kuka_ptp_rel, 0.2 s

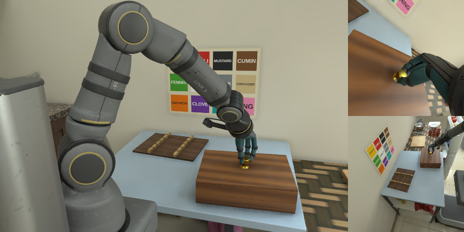R joints 52 15 5 118 48 15 -63, 402 -293 104, 2 0 -100, 89 -46 2, 19, tips 14 24 106, 19 57 107, 3 54 107. Torso joints 516. Base. Camera -365 -323 478, 91 29 -30, 29 -95 -3

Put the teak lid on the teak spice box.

GRIP(3.9)
